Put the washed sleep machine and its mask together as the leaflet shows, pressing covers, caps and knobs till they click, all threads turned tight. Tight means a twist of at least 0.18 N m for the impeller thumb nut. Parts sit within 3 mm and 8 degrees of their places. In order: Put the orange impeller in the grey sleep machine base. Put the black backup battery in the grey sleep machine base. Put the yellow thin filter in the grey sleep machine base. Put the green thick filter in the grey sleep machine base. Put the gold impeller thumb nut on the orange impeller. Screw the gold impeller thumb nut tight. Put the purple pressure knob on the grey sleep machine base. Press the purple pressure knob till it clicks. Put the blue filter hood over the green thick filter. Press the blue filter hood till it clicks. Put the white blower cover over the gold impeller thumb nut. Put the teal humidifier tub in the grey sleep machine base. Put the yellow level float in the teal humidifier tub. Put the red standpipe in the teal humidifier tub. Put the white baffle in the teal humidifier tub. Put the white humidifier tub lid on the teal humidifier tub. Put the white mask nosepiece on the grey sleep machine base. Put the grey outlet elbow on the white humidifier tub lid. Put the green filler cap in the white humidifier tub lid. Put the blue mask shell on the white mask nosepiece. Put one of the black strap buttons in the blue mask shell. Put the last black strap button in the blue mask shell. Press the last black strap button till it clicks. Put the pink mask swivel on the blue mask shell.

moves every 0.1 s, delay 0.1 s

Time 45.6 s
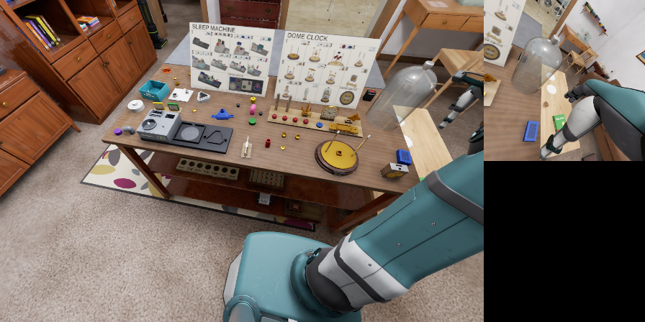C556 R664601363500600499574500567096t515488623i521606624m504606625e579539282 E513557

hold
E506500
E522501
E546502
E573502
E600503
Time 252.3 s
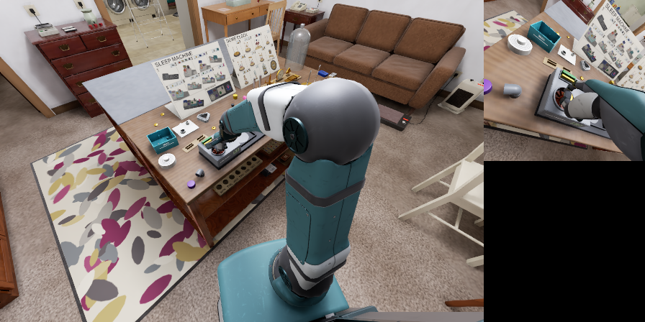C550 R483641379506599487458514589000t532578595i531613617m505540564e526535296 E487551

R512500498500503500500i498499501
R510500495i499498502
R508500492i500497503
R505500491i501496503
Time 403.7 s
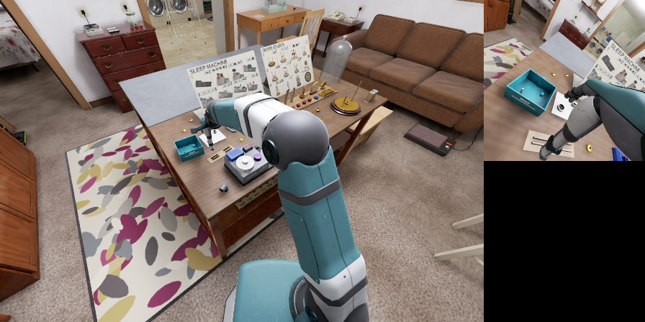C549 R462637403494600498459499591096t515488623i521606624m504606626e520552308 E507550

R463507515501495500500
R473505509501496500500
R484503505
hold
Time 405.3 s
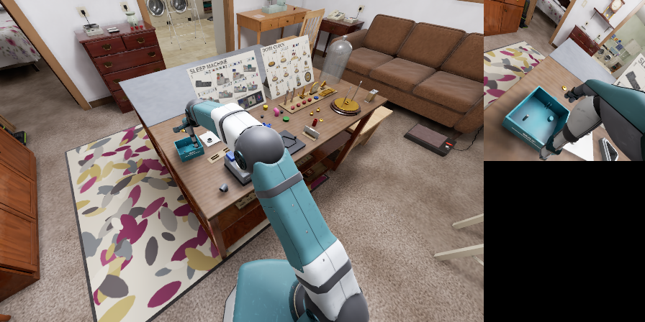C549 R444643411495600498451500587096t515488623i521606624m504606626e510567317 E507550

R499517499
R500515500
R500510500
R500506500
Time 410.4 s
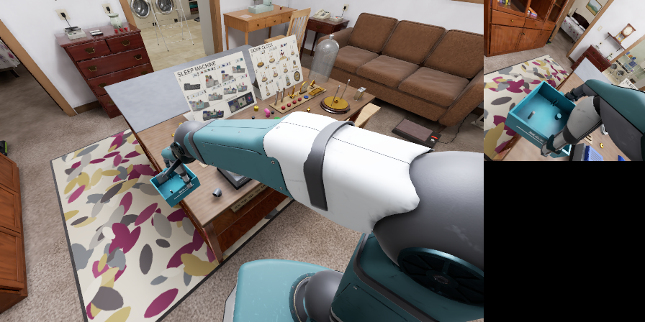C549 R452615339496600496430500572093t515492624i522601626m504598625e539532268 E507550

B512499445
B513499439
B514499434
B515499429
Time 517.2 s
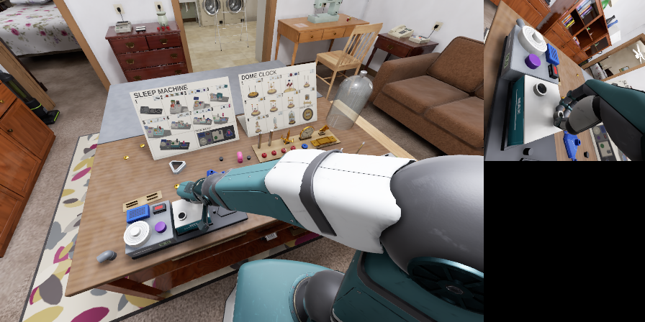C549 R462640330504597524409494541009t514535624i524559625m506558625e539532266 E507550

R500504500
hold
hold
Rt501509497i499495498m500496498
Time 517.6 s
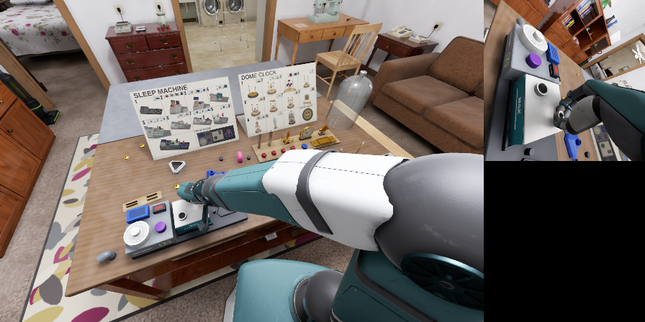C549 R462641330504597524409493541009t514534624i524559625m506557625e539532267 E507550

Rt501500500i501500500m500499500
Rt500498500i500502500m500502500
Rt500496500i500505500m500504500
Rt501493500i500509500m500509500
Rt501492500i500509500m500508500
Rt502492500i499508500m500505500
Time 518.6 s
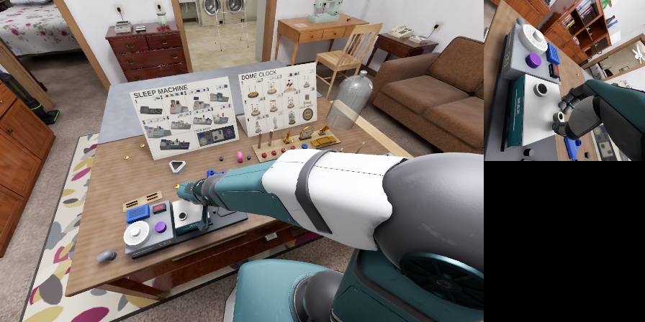C549 R462641330504597524409493541027t514527624i524571626m506567625e539532267 E507550

R501492499t502508499i499497499m500496499
R500486500t501517496i499495498m500493497
R500483500t501519495i499493498m500492497
R500483500t499494501i501501501m500504501
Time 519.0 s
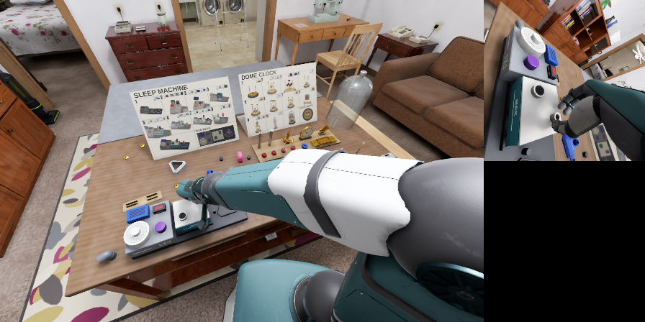C549 R462638330504597524409494541017t516532623i523566624m506563624e541532265 E507550

R500486500
R500490500
hold
hold
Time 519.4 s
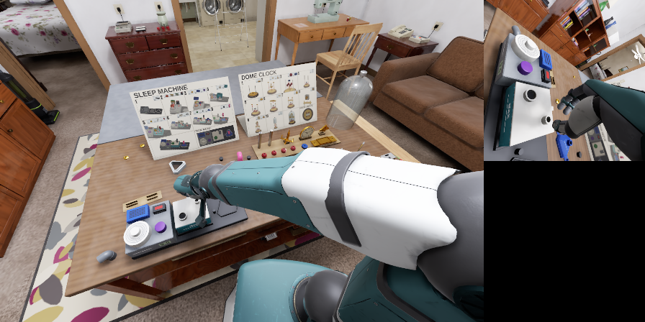C549 R462631330504597524409494541023t515528624i524567625m506567625e544532263 E507550

hold
Rt500499501i500502501
Rt500491502i500511502m500506502
Rt500479502i499521502m500517503
Rt500468499i498531499m499531501
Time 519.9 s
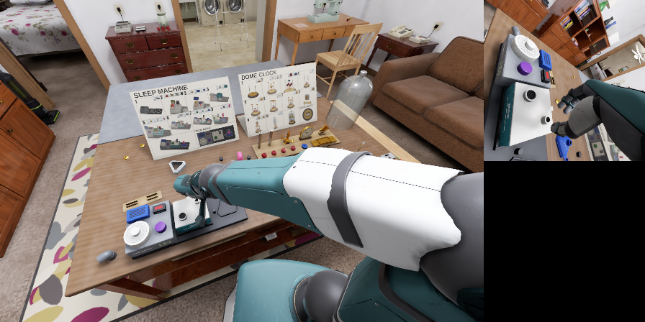C549 R462631330504597524409494541036t515522625i524574627m506571626e544532262 E507550

Rt501473498i497528497m498526500
Rt501482497m498517499
Rt500491498m499511498
hold
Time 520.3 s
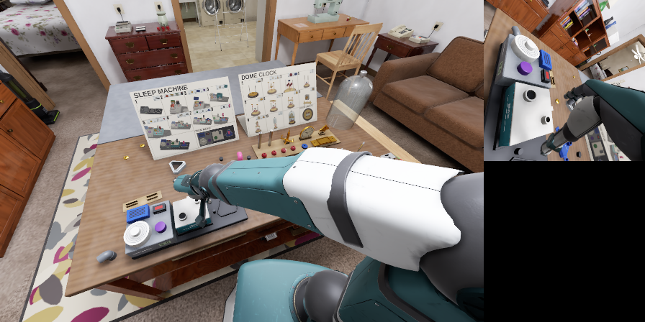C549 R462631330504597524409494541096t516491624i521604625m504600627e544532262 E507550

hold
hold
R496501505t500511502i500488501m500488500
R491502512t500511501m500488500
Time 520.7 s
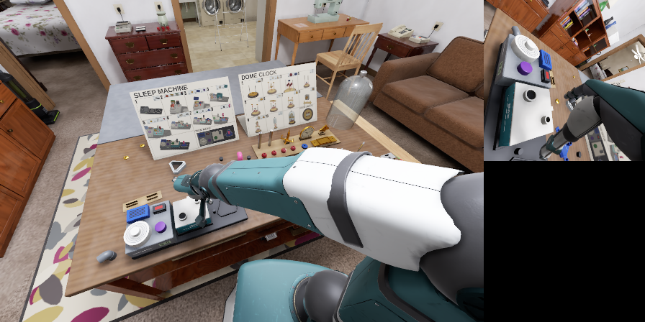C549 R462631330504597524409494541096t515488623i521604625m504605625e544532263 E507550

R483506523500501499500t500507501i500494500m500489500
R477508532499502499500t500503500i500499499m500496500
R472511541499503499500i500501500m500499500
R469513546499503499500t500508501i500496501m500499500
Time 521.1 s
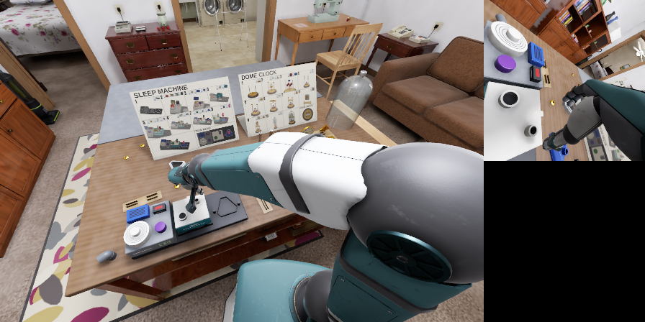C549 R454634341506597523410496543080t515498625i521593625m504593625e535533270 E507550

R469514549499503499500t500501500i500499500
R469514551500503500500t500507501i500494500m500497500
R471514551500503500500t500499499i500501499m499500500
R472514552500503500500t500504500i500499500m500498500
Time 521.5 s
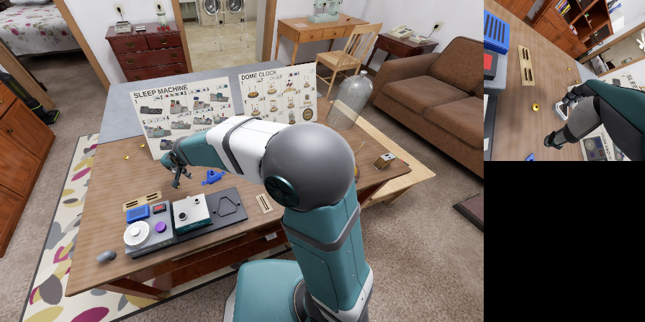C549 R441640362509597520412498547072t515504625i521590626m504591625e519541287 E507550

R475513549500503500500t500497499i500503500m500501500
R479511544500503500500
R485507533500502500500
R490505522m500501500
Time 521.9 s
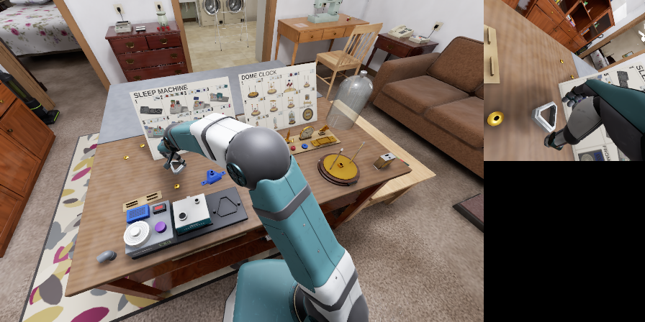C549 R431646382511598518414501551075t515502625i521592626m504592625e508554301 E507550

R495502511
hold
hold
hold
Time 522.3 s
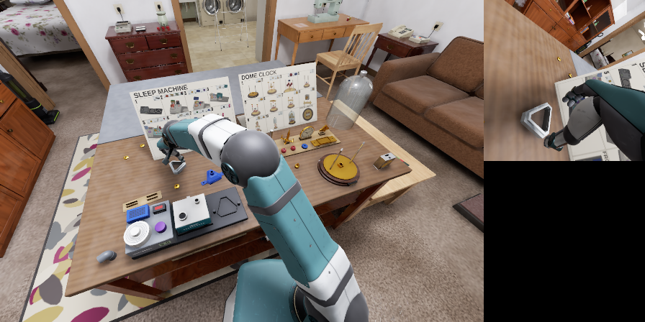C549 R429647386511598519414500551076t515501624i521592626m504592625e505559305 E507550

hold
hold
hold
R500499500
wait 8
R500504498
R499509495
R497515494500499500500
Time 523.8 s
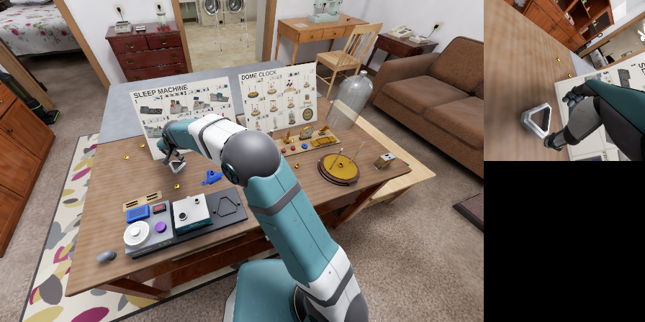C549 R429646386511598519414500551076t515501624i521592626m504592625e505559305 E507550

R497519494
R498519495500499500500
R499517497
R499512499
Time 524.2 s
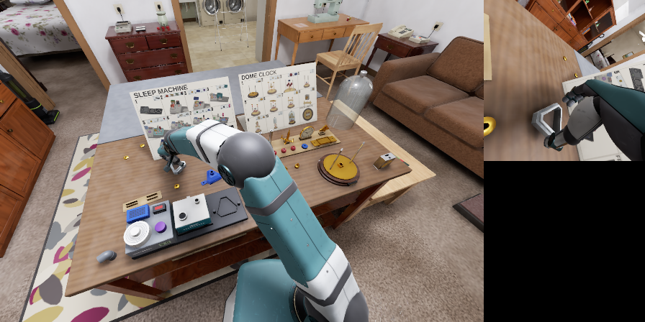C549 R428654383511598519413500550076t515501624i521592626m504592625e503561306 E507550

R499507500
R500503500
hold
hold
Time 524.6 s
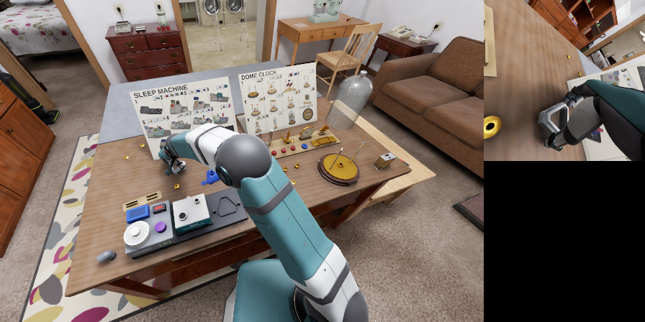C549 R427658383511598519413500550076t515501624i521592626m504592625e502562307 E507550

hold
Rt500505500i500497500m500495500
hold
Rt500505500i500497500m500495500
Rt500505500i500497500m500495500
Rt500504500i500497500m500495500
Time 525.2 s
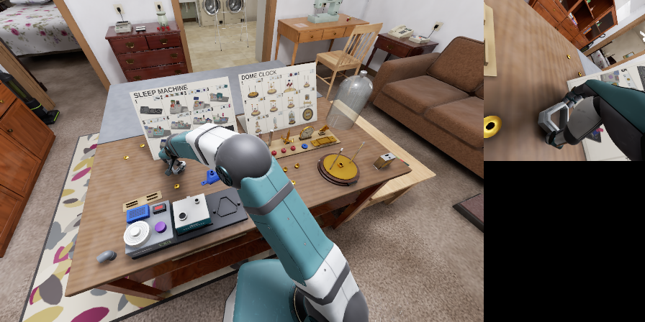C549 R427658383511598519413500550067t515506624i521589626m504587625e502562307 E507550

Rt500499500i500497500m500499500
Rt500499500i500497500
Ri500497500
Ri500496500
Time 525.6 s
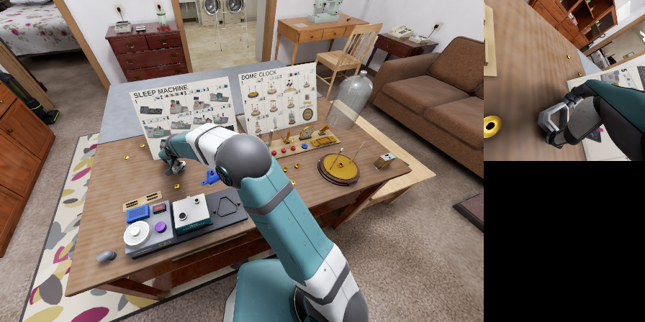C549 R427658383511598519413500550065t515506624i521585626m504586626e502562307 E507550

Rt500501500i500501500
Rt500508500i500498500m500498500
Rt500514500i500494500m500496500
Rt501517499i500490499m500494499
hold
Rt501516499i500489499m500492499
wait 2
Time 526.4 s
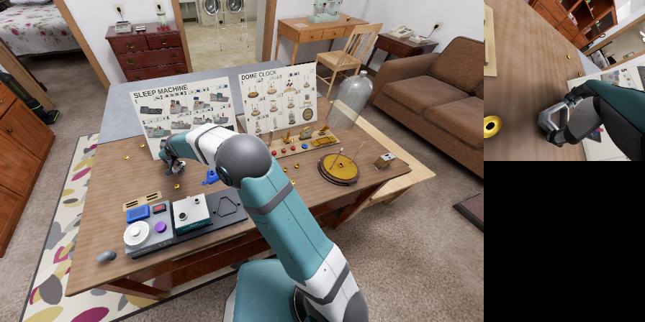C549 R427658383511598519413500550061t515509625i521584625m504585625e502562307 E507550

R500497500
R501492499
R505484495
R510476490
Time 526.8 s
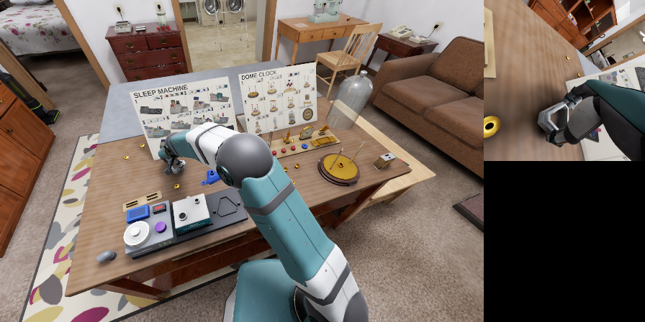C549 R428656383511598519413500550061t515508625i521584625m504584625e503562306 E507550

R518469482
R525465474
R531463468
R534463466
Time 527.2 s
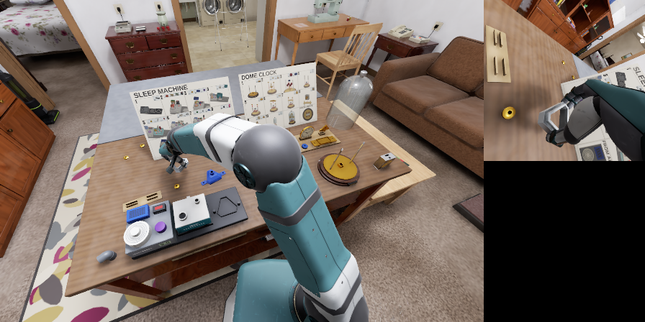C549 R436642374510598519413499550061t515508625i521584625m504584625e510551298 E507550

R533465467
R530469470
R523477478
R515485486
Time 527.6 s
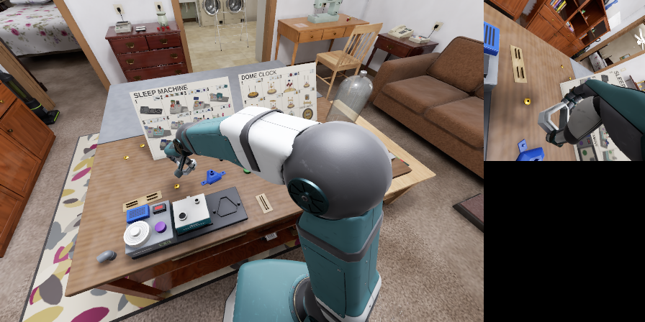C549 R449628361510597520413499550061t515508625i521584625m504584625e525538283 E507550

R507493493
hold
hold
hold
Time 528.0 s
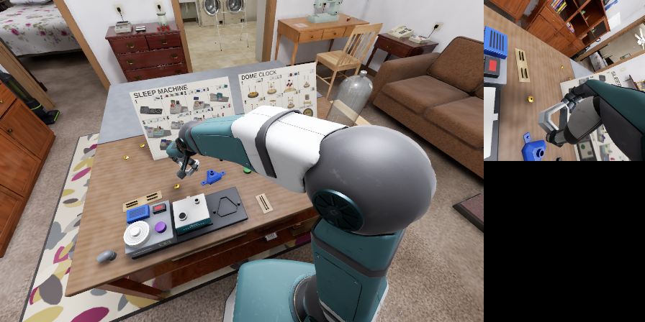C549 R452626358511598519413500550061t515508625i521584625m504584625e529536279 E507550

B500500497
B500500489
B500500476
R501499501 B500500463
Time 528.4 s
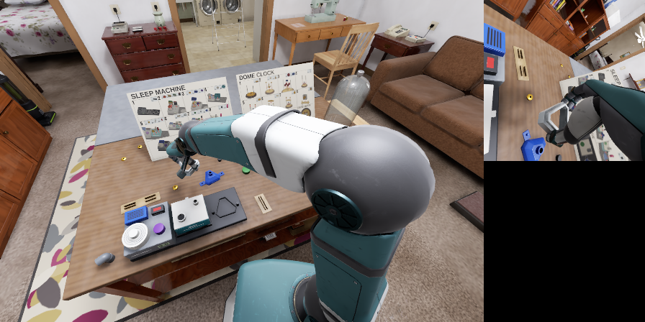C549 R452626358511598519413500550061t515508625i521584625m504584625e529536279 E507550

B500500452
B500500443
R501500500 B500500435
B500500429
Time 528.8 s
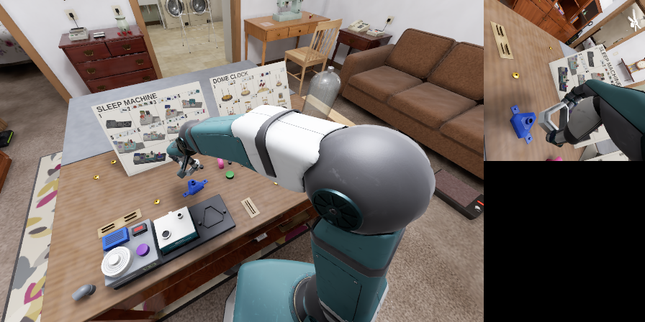C549 R453626358511598519413500550061t515508625i521584625m504584625e528536279 E507550

B500500425
B500500423
B500500423
B500500425
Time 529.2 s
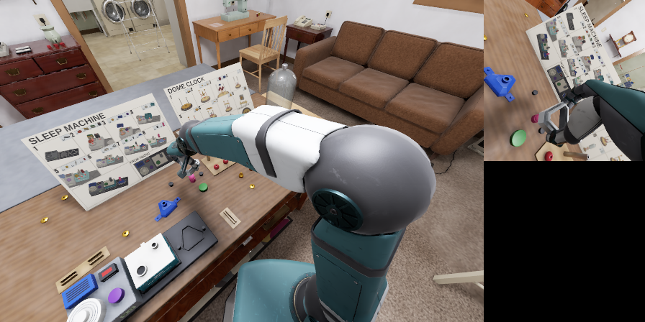C549 R453626358511598519413500550061t515508625i521584625m504584625e528536278 E507550

B500500430
B500500436
B500500444
R500500500500500500500 B500500454
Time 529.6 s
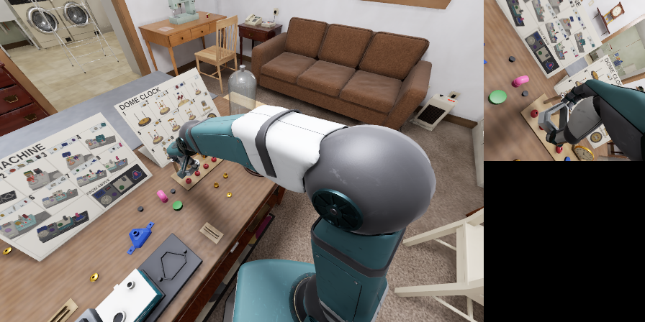C549 R453626358511598519413500550061t515508625i521584625m504584625e528536279 E507550

B500500465
B500500477
R500499500 B500500489
B496500498
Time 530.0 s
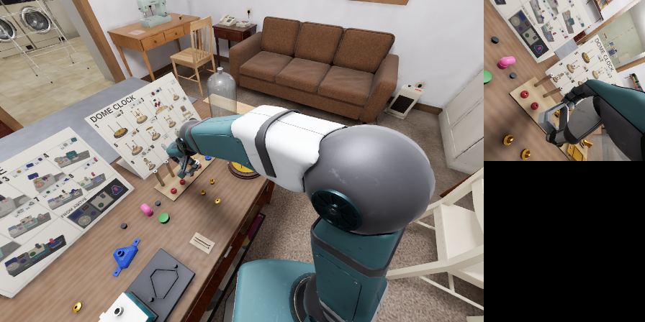C549 R452626358511598519413500550061t515508625i521584625m504584625e529536279 E507550

B487500501
B475500501
R500499498 B464500501
B455500501
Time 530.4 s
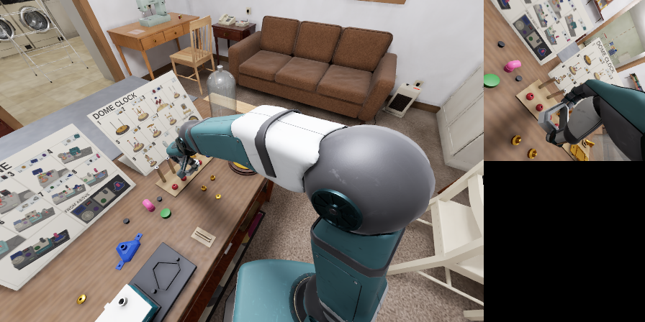C549 R452626358511598519413500550061t515508625i521584625m504584625e529536279 E507550

B448500501
B441500500
B436500500
B434500500
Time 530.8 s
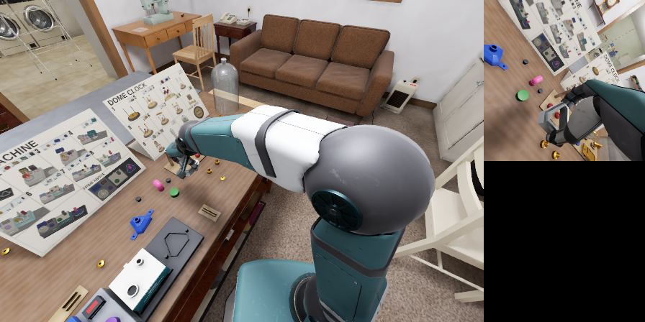C549 R452626358511598519413500550061t515508625i521584625m504584625e529536282 E507550

B433500500
B434500500
B437500500
B443500501
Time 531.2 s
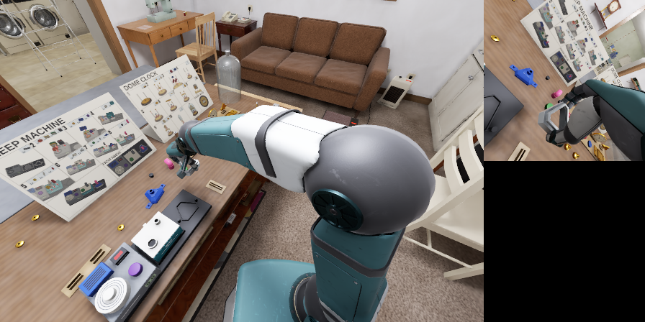C549 R452626358511598519413500550061t515508625i521584625m504584625e529536283 E507550

B450500500
B458500500
B467500500
B478500500
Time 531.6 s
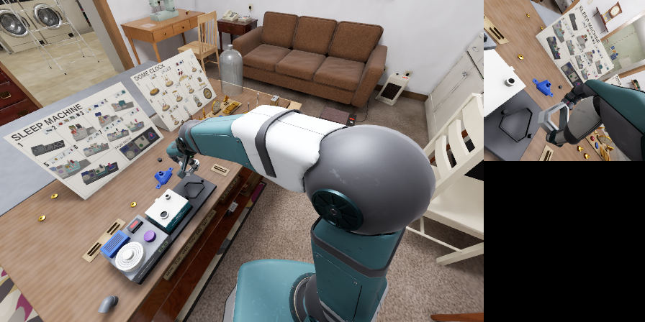C549 R452625358511598519413500550061t515508625i521584625m504584625e529536281 E507550

B490500500
hold
hold
hold
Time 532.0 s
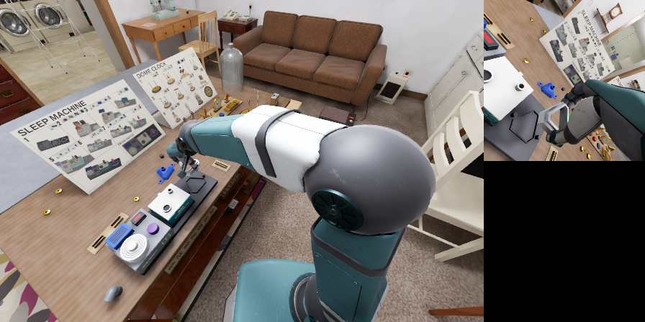C549 R452626358511598519413500550061t515508625i521584625m504584625e529536279 E507550

hold
hold
R500506500
R500513500
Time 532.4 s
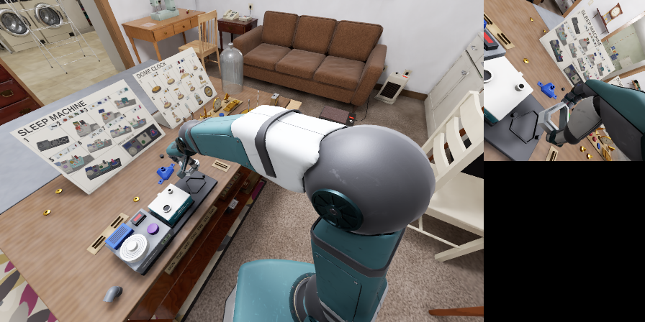C549 R452626358511598519413500550061t515508625i521584625m504584625e529536279 E507550

R501523500
R501532499
R500536499
R500534500
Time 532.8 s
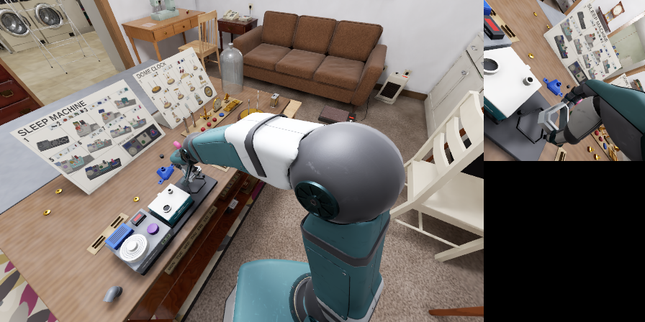C549 R452637358511598519413500550061t515508625i521584625m504584625e526537282 E507550

R501526500
R501517499
R500508499
hold
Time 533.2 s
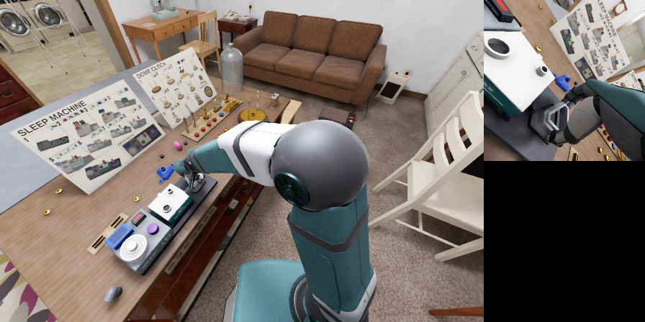C549 R453647357511598519413500550061t515508625i521584625m504584625e522540286 E507550

R500500500
hold
Rt500516499i499490500m501494499
hold
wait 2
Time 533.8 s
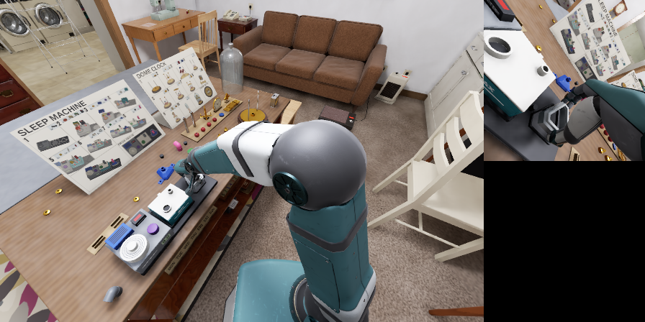C549 R453647358511598519413500550061t515508625i521584626m504584625e522540287 E507550

hold
R500502500
R500505500499501500500
R501508501
R501509501
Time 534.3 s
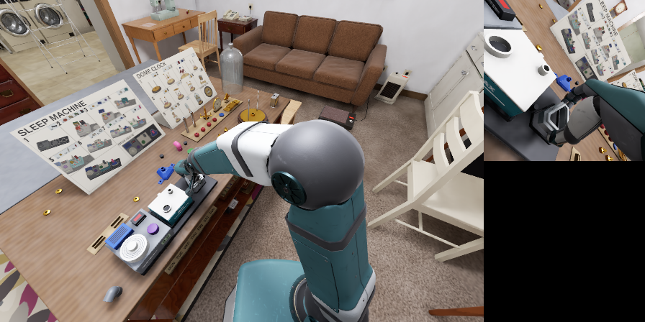C549 R453648358511598518414500550061t515508625i521584626m504584625e521541287 E507550

R500509500
R500507500
R500505500
R500503500
